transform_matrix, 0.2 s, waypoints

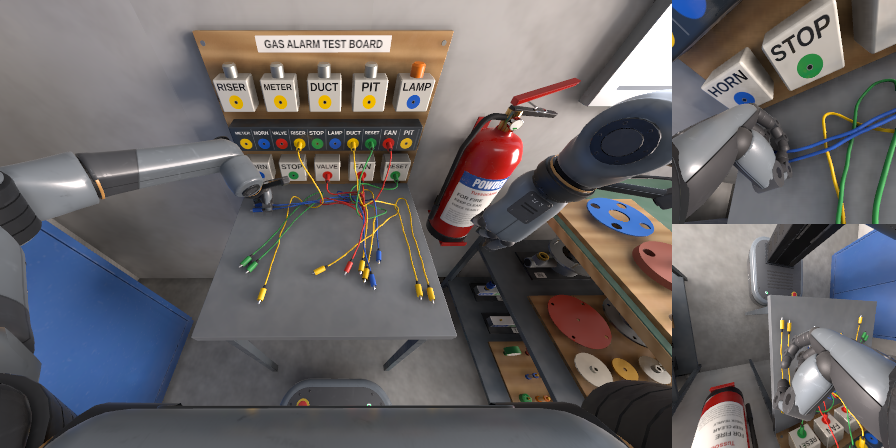R 406 -308 955, 63 -29 -72, -44 63 -64, 7, tips 17 30 107, 25 62 109, 6 44 75, -13 40 67. L 637 212 766, -1 -8 -100, -95 -32 4, 0, tips 17 -38 106, 24 -46 107, 6 -44 68, -13 -41 60. Base. Head 0 50. Camera 127 0 1280, 65 0 -76, 0 -100 0
right matrix: -0.640 -0.442 0.628 0.406 -0.720 0.631 -0.290 -0.308 -0.268 -0.638 -0.722 0.955; gripper: 0.007; thumb: 0.017 0.030 0.107; index: 0.025 0.062 0.109; middle: 0.006 0.044 0.075; ring: -0.013 0.040 0.067
left matrix: 0.326 -0.945 -0.011 0.637 -0.942 -0.324 -0.085 0.212 0.077 0.038 -0.996 0.766; gripper: 0.000; thumb: 0.017 -0.038 0.106; index: 0.024 -0.046 0.107; middle: 0.006 -0.044 0.068; ring: -0.013 -0.041 0.060
base: 0.000 0.000 0.000
head: -0.001 0.869

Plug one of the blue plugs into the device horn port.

right matrix: -0.639 -0.445 0.628 0.406 -0.722 0.629 -0.288 -0.308 -0.267 -0.637 -0.723 0.955; gripper: 0.006; index: 0.025 0.063 0.108; middle: 0.006 0.044 0.074; ring: -0.013 0.040 0.066
left matrix: 0.327 -0.945 -0.009 0.637 -0.942 -0.325 -0.082 0.211 0.075 0.036 -0.997 0.765; thumb: 0.019 -0.051 0.099; index: 0.023 -0.035 0.098; middle: 0.006 -0.044 0.065; ring: -0.013 -0.042 0.057
head: -0.011 0.869
